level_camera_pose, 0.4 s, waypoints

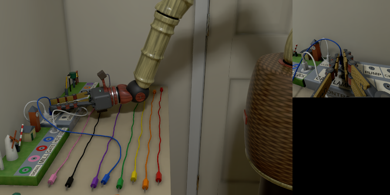R -301 371 880, -96 8 -25, -25 -1 97, 11. Base. Camera 433, 0 36 93, 100 1 0
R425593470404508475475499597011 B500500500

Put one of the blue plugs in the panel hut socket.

R427597470404512475475500597000
